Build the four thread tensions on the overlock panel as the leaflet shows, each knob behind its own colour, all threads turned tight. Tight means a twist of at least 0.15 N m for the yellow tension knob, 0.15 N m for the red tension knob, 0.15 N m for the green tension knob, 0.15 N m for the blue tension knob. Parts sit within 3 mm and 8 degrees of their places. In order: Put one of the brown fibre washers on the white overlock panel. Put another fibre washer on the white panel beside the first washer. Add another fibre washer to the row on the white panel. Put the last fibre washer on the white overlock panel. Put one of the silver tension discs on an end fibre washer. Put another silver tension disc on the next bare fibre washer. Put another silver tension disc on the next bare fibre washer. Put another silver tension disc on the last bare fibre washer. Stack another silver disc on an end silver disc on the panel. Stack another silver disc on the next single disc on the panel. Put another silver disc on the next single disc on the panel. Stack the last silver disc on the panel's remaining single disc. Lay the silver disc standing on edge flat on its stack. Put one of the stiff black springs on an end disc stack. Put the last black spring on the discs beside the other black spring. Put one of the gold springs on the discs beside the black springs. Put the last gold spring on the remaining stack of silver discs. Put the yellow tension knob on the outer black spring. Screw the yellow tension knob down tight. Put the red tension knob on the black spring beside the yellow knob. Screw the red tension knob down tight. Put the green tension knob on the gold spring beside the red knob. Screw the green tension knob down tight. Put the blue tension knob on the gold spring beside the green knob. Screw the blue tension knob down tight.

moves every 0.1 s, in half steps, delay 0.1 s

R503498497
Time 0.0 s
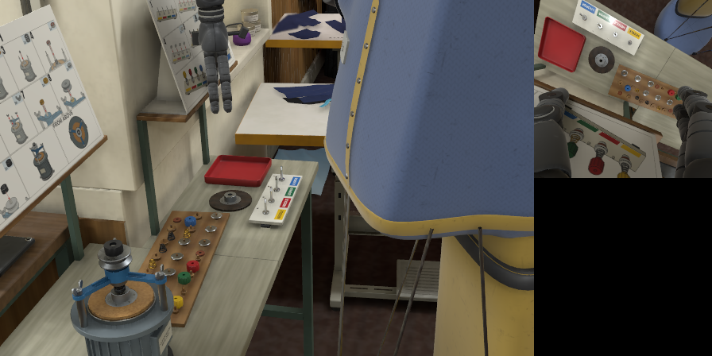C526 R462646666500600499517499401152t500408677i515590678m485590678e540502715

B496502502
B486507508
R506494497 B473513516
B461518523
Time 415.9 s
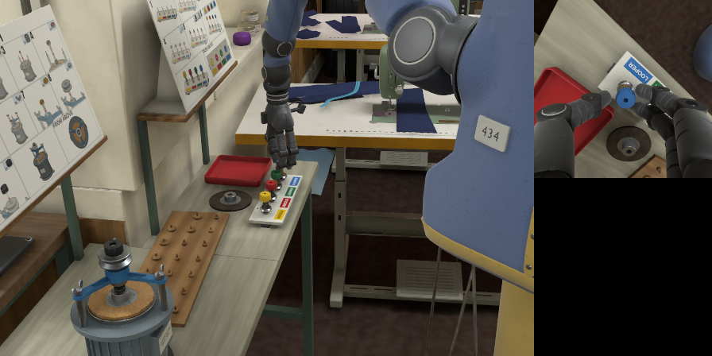C526 R499716714500600500550500413033t500471677i515527678m485527678e527528673

R499496496500400500500
R500498497500400500500
R500498497500400500500
R501498496500400500500e452516482
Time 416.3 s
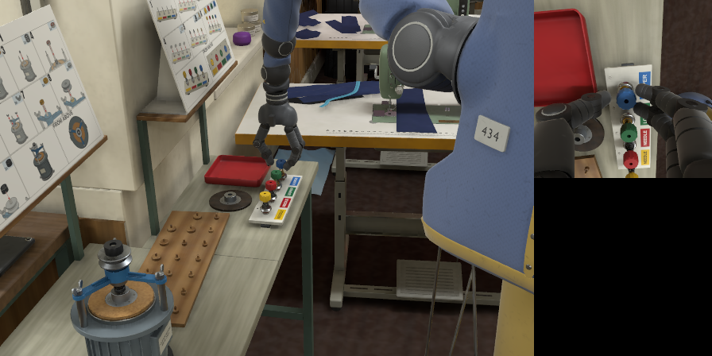C526 R498716714500600500596500473033t500471677i515527678m485527678e515527667

R501496496500398500500
R503496497500398500500
R503496497499400499500
R503498497499400499500
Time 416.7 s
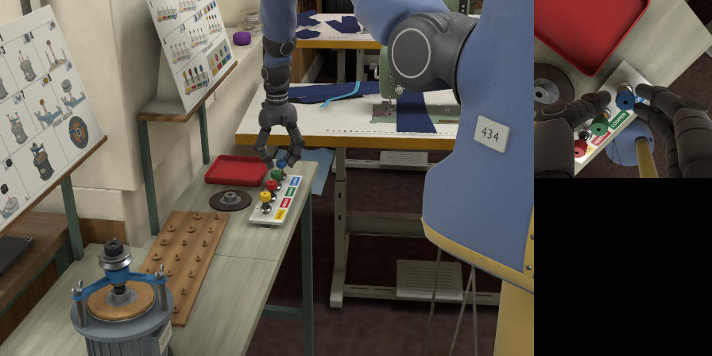C526 R499716713500600501587499549033t500471677i515527678m485527678e504528662

R503498497500400500500e461524488
R503498497499400501500
R501496499499430501500
R501496499500472500500
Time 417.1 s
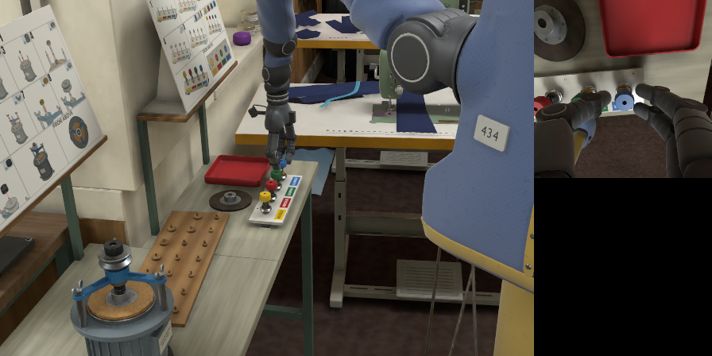C526 R499716713500600500531500595033t500471677i515527678m485527678e495531657

hold
Rt500502500i500498500m500498500
Rt500505500i500495500m500494500
Rt500505500
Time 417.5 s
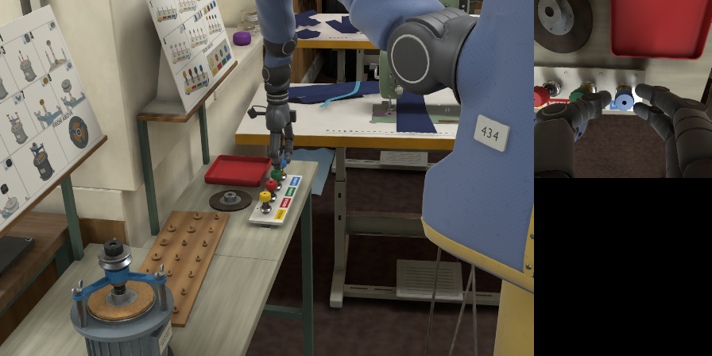C526 R499716713500600500525500597029t500473677i515525678m485525678e493532656

Rt500505500i500495500m500494500
R501498499t500505500i500495500m500499500
Rt500500499i500495500
Rt500499500i500495500
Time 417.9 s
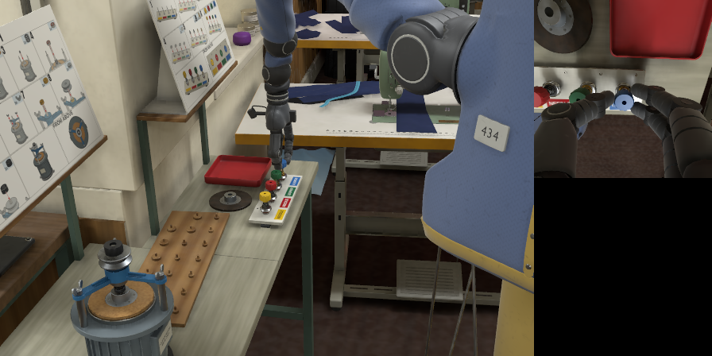C526 R499716713500600500525500597022t500477677i515520678m485523679e493532656

Ri500495500m500499499
Rt500507498i500496499m500494498
Rt500515494i500492496m500488496
Rt500519493i500489495m500486495
R501496499500530500500t500517493i500489495
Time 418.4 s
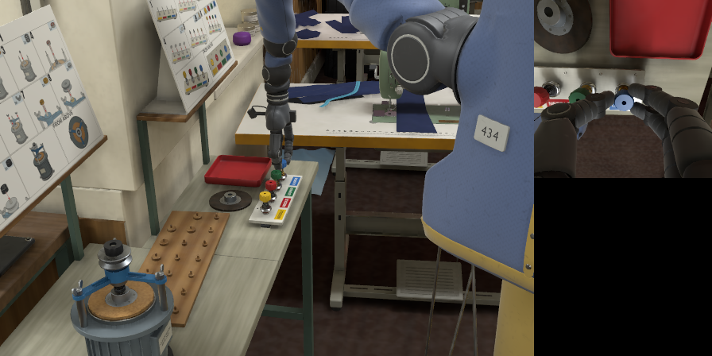C526 R499716713500600500525500597019t500478676i515517678m485521678e493532656

R500496500500574500500t500516494
R500496500501596501500t500518493i500488495m500484495
R501496499501600501500t500520492i500486495m500482494e545498529
R500496497500602503500t500522491i500484494m500480493
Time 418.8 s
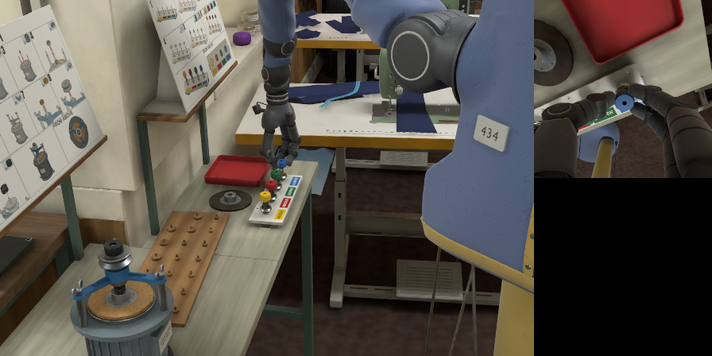C526 R499716714500600500579500561018t500479676i515516677m485522678e501529660

R500496497499602501500t500522490i500484493
R500496497500602500500
R499496496500600500500
R499496496501602501500e549504530
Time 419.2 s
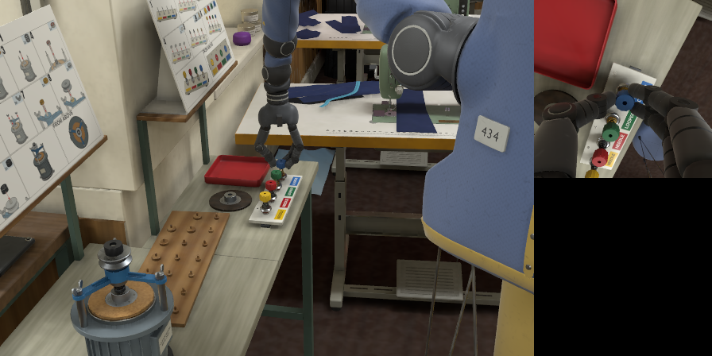C526 R499716714500600500599500488017t500479676i515516677m485522678e511527666

R497496497501602501500
R497496497501602501500
R496496496501600501500
R494496497501600501500e553516532
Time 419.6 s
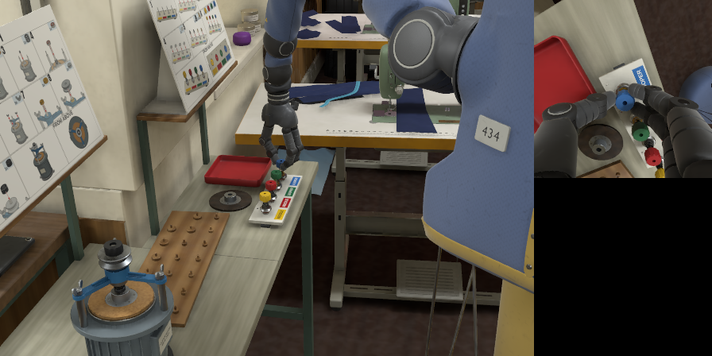C526 R499716714500600500561500421017t500479676i515516677m485522678e523527671

R494496497500600503500
R494496497500602503500
R493496498501602501500
R493496498501600501500
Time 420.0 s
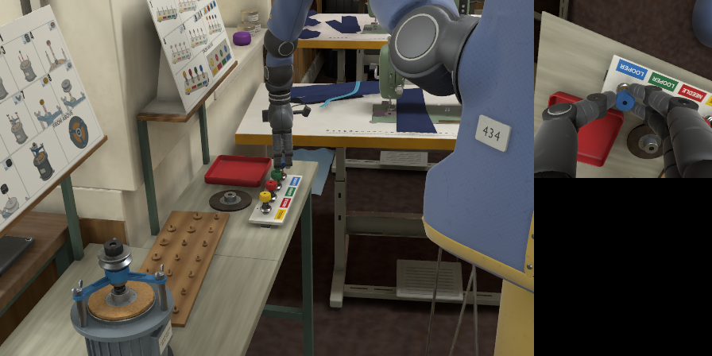C526 R500716714500600500498500400017t500479676i515516677m485522678e534529676

R493496498501602501500
R493496501501602501500
R493496501501602501500
R493496501503602500500e551538526
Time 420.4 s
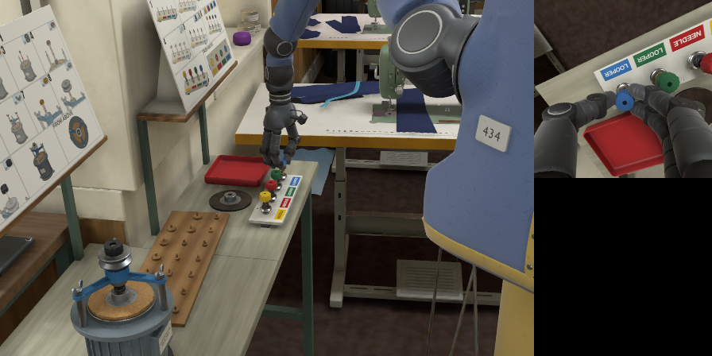C526 R500716713500600500422499438017t500479676i515516677m485521678e550533682

R494496503501602499500
R496496504501600501500
R496496504501600501500
R497496503503602500500
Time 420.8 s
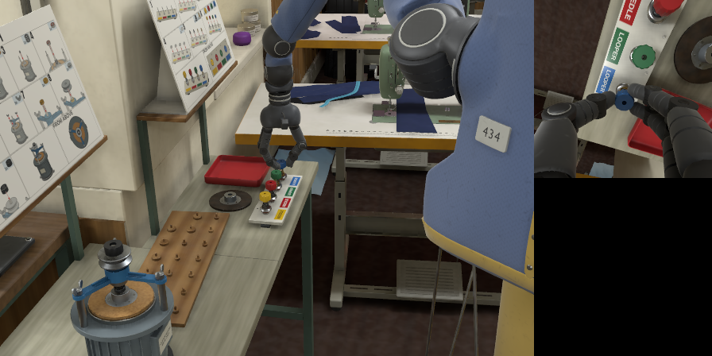C526 R500716713499600499401499511017t500479676i515516677m485521678e563540687

R499496504501602499500
R499496504500602500500
R500496503503600500500
R501496504503570500500
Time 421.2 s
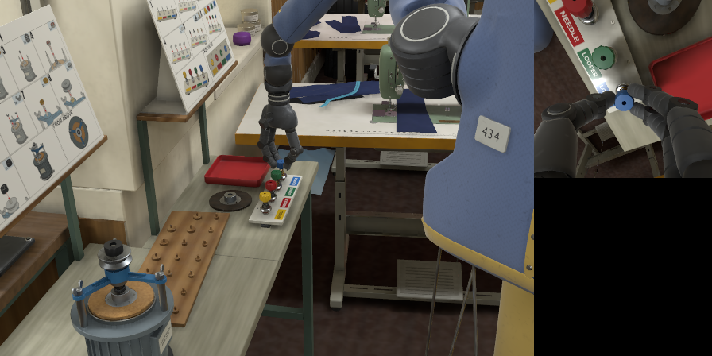C526 R499716713500600500430500571017t500479676i515516677m485521678e571547689

R503496503500530500500
hold
hold
R503496503501498499500t500515494i500490496m500487495
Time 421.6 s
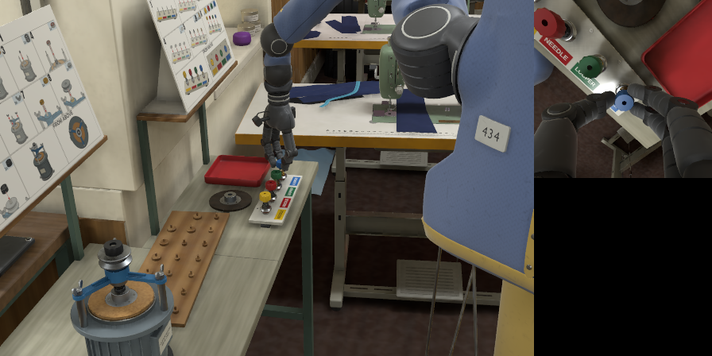C526 R499716713499600500448500585017t500479676i515515677m485521678e575550690

R504496504501494499500t500504499i500498499m500497499
R504496504501482499500t500499500i500501500m500501500
R504498504500466500500t500498500i500502500m500502500
R504498504500438500500t500498500i500503500m500504500
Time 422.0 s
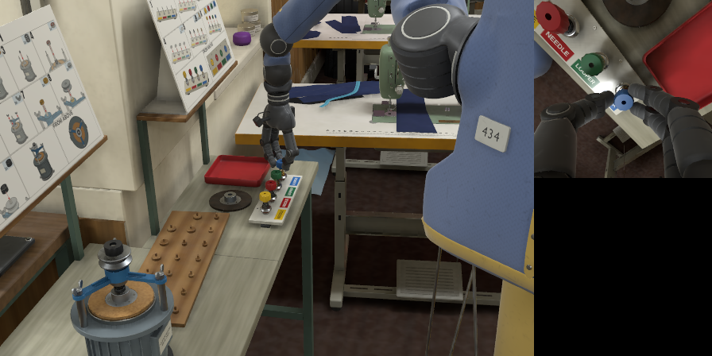C526 R499716713500600500437500577022t500476676i515518677m485522678e573549690

R503496503501412499500t500496500i500506500m500505500
R501496501501398499500t500496500i500508500
R500496500500396500500t500496500i500508500
R499496499500398500500t500499500i500505501
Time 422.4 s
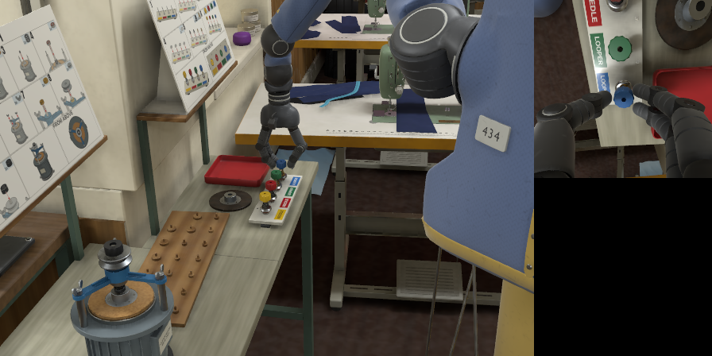C526 R500716714500600500403500525031t500472677i515524677m485526678e565542688

R499496499500400500500i500501501e442482486
R500496500500400500500
R500496500500398500500i500499500
R499496499500398500500
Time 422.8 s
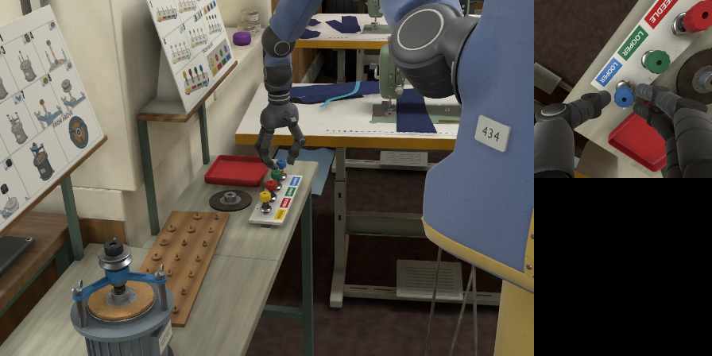C526 R499716714500600500414500450033t500471677i515527678m485527678e554535684

R497496497500400500500
R497498497500400500500
R499496499500400500500
R500496497500400500500e439498481
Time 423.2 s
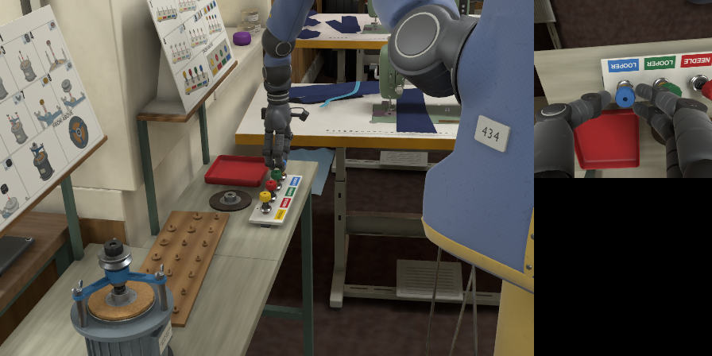C526 R499716714500600500474500403033t500471677i515527678m485527678e540530678

R499496496500400500500
R499498496500398500500
R499498496500400500500
R500496497500400500500e445508481
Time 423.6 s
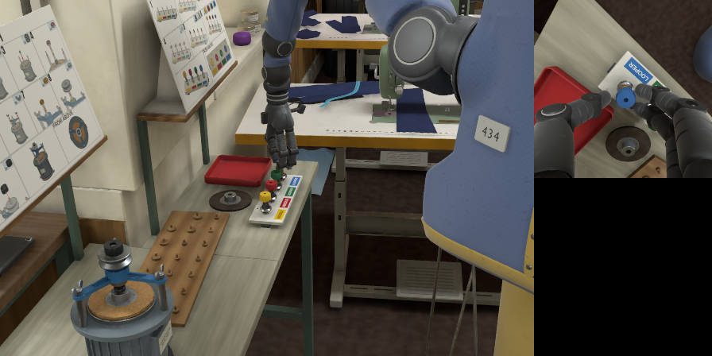C526 R499716714500600500550500413033t500471677i515527678m485527678e527528673

R499496496500398500500
R499496496500400500500
R501498496500400500500
R501498496500400500500e451518484
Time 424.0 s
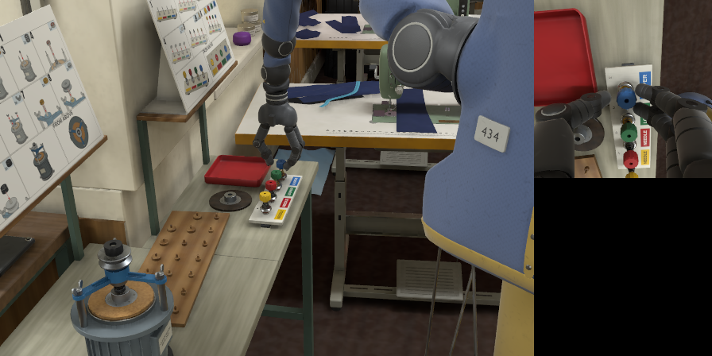C526 R498716714500600500596500473033t500471677i515527678m485527678e515527667

R501496496500398500500
R503496497500398500500
R503498497499398499500
R501498499499400499500e458524485
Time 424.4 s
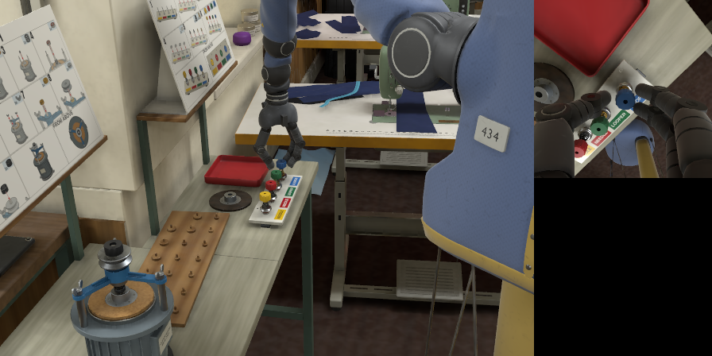C526 R499716713500600500582499557033t500471677i515527678m485527678e501529660

R501498499500400500500
R503498497499400501500
R503496497500430500500
R501496499500472500500
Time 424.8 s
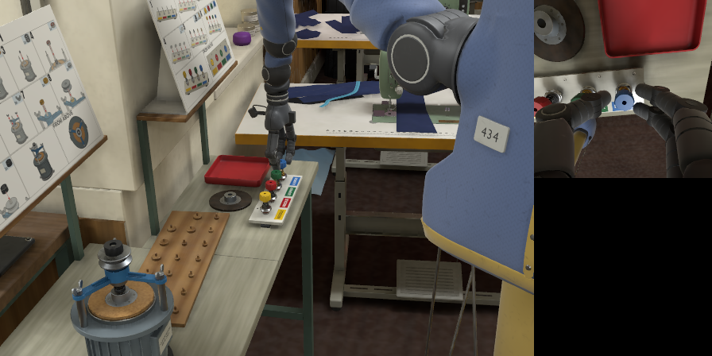C526 R499716713500600500527500596033t500471677i515527678m485527678e493532656

hold
Rt500502500i500498500m500498500
Rt500505500i500495500m500495500
Ri500495500
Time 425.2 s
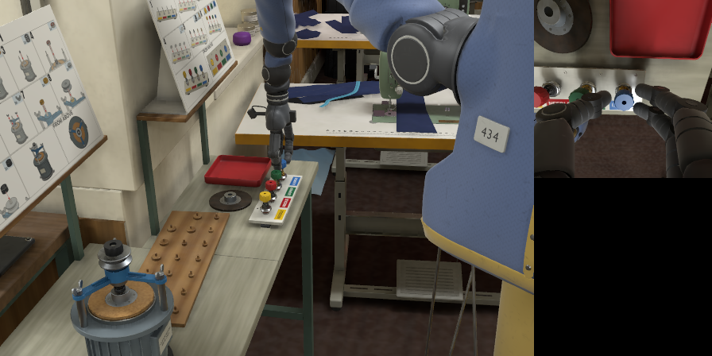C526 R499716713500600500525500597031t500472677i515526678m485526678e493532656

Rt500505500i500495500m500495500
Rt500505500i500495500m500495500
Rt500501500i500495500m500499500
Rt500499500i500495500
